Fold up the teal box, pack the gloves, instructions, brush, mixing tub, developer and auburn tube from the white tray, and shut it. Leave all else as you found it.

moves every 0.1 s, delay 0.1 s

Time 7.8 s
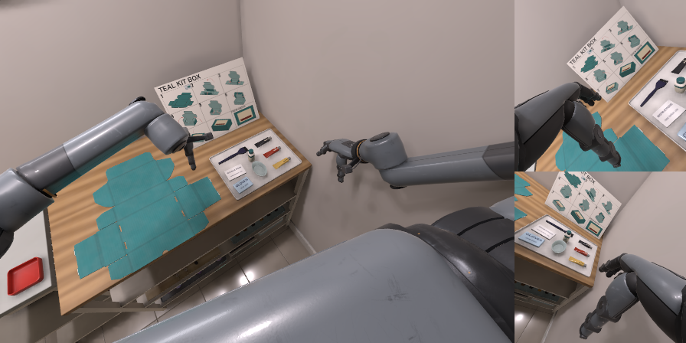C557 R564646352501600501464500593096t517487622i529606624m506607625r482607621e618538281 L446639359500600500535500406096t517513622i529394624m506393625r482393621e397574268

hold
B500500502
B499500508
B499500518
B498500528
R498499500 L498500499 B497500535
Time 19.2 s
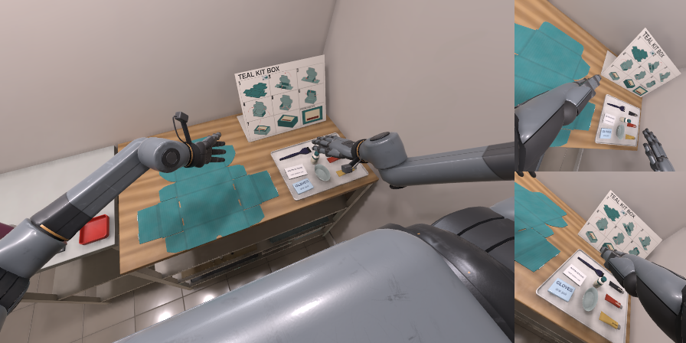C557 R564646352501600500464500593028t558603574i533643596m506653602r478644597e618538280 L486620350596517522527423442029t559397574i533357596m506347602r478356597e396590254

L475452517477465436500t499500500e507525469
L455458523474463431500e511527469
L436470524473462428500e515527469
L420490520472461426500e518526467
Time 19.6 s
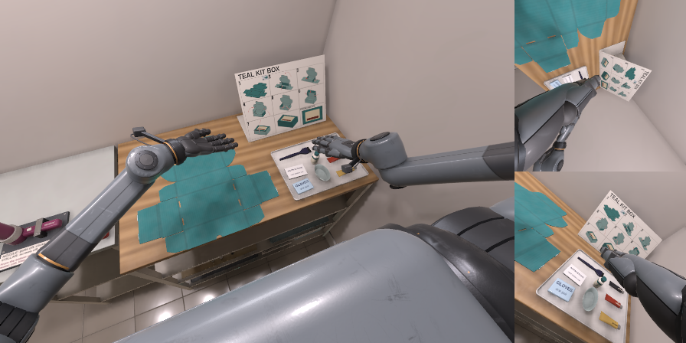C557 R564645352501600500464500593028t558603574i533643596m506653602r478644597e618538281 L470598361552456573461412475029t558397574i533357596m506347602r478356597e399600241

L411511511472462426500
L409533499474463427500
L414551486476463429500
L423564474477463432500
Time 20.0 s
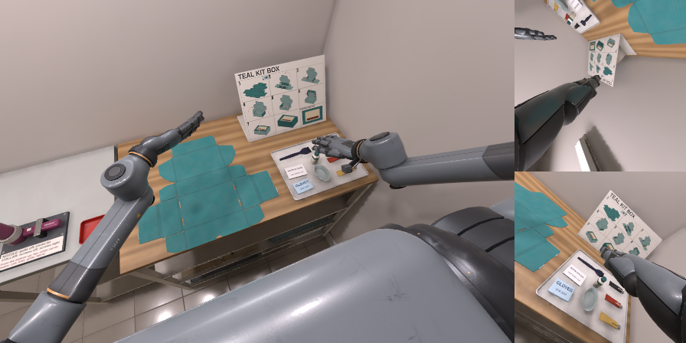C557 R564646352501600500464500593028t558603574i533643596m506653602r478644597e618538280 L429608364462488592411478460029t558397574i533357596m506347602r478356597e406610227

L436571464479464436500
L451572457481466441500
L465570452483467446500
L478564450484469452500e519506476
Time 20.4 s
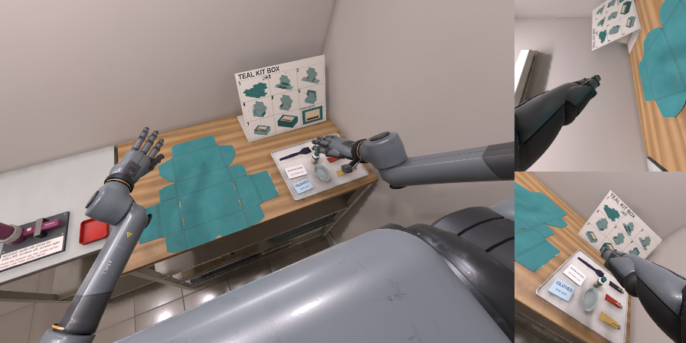C557 R564645352501600500464500593028t558603574i533643596m506653602r478644597e618538281 L402641347446563556451530418029t558397574i533357596m506347602r478356597e414615214

L487556452486472459500e516504479
L494547457488475465500e514503482
L499537463490479472500e512502485
L502528470492483478500e509501488
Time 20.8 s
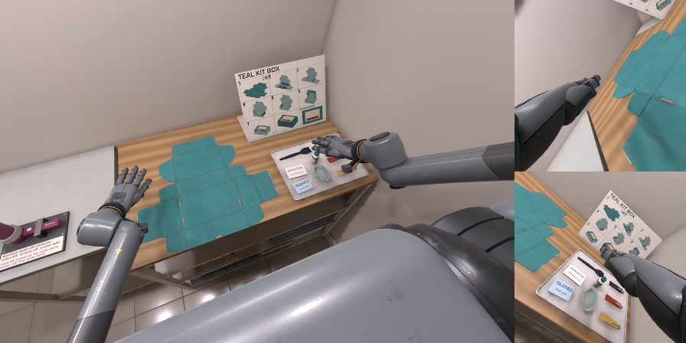C557 R564646352501600500464500593028t558603574i533643596m506653602r478644597e618538281 L399666326479595523507525403029t558397574i533357596m506347602r478356597e421617204

L503519479494488484500
L502511487496493491500
L501505494498497496500
hold
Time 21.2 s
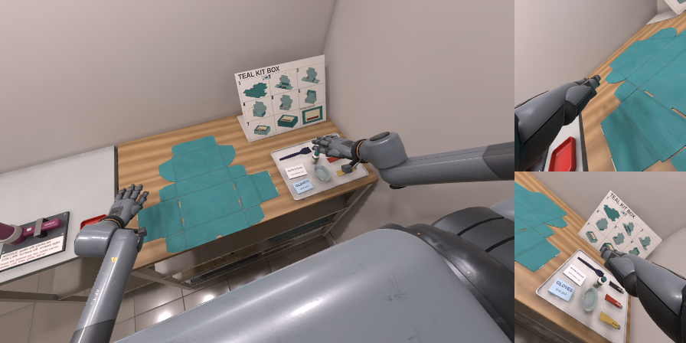C557 R564645352501600500464500593028t558603574i533643596m506653602r478644597e618538281 L400673317496599514526514405029t558397574i533357596m506347602r478356597e424617200

hold
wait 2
R500500501501500500500
R501501503502500500500
R501502505503500501500
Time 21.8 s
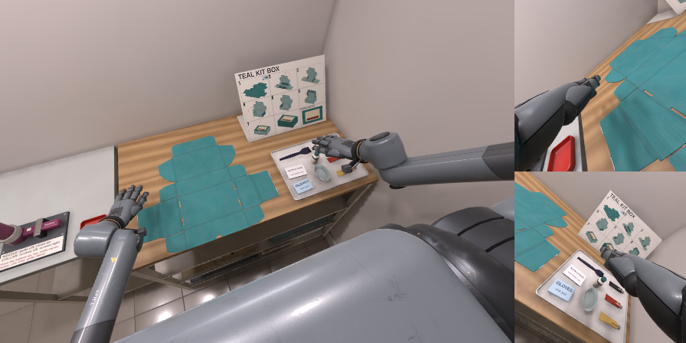C557 R564645352501600501464499593028t558603574i533643596m506653602r478644597e618538280 L400673317497599513526514405029t558397574i533357596m506347602r478356597e424617200

R501503506504501501500e506518490
R501504507505501500500e507524487
R501505509505501500500e506529486
R500507509505501500500e504533486
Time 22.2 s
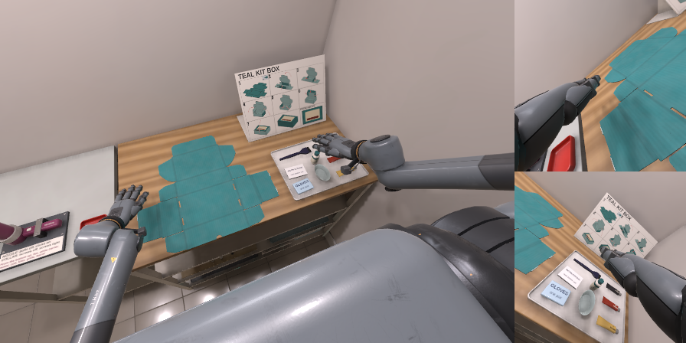C557 R565647355500600507465494594028t558603574i533643596m506653602r478644597e621546276 L400673317497599513526514404029t558397574i533357596m506347602r478356597e424617200

R498510509506502500500e502538485
R496512508506502500500e500542482
R494513508506502500500e496546481
R491515507505502500500e491547482
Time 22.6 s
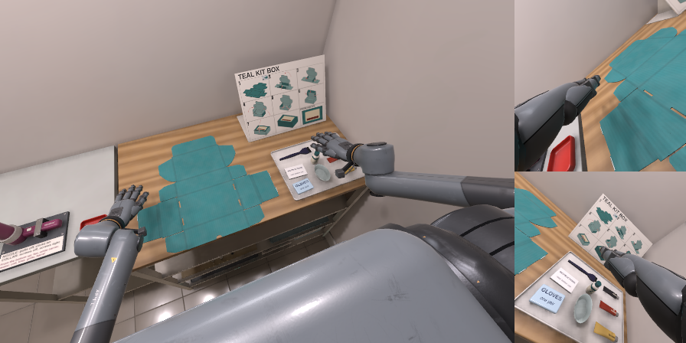C557 R564651359500599515468486594028t558603574i533643596m506653602r478644597e622562270 L400673317497599513526514404029t558397574i533357596m506347602r478356597e424617200

R487517505504502500500e486549482
R482519503503501500500e481551483
R477520502e476550484
R472520501e470548486
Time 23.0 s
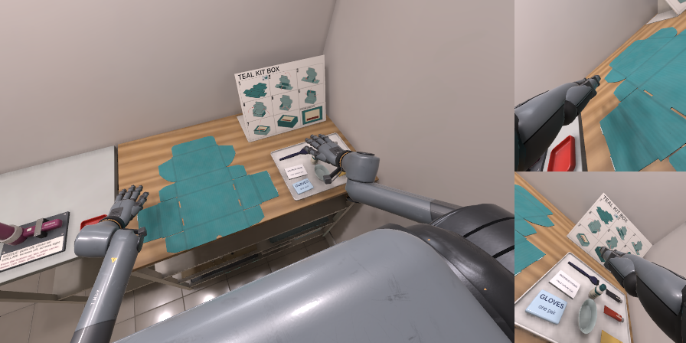C557 R559658362501598520470481593028t558603574i533643596m506653602r478644597e616583262 L400673317497599513526514404029t558397574i533357596m506347602r478356597e424617200

R467520499e466545488
R463518497499499500500e463541489
R459516496499498501500e460538491
R457513496499497501500e459532492
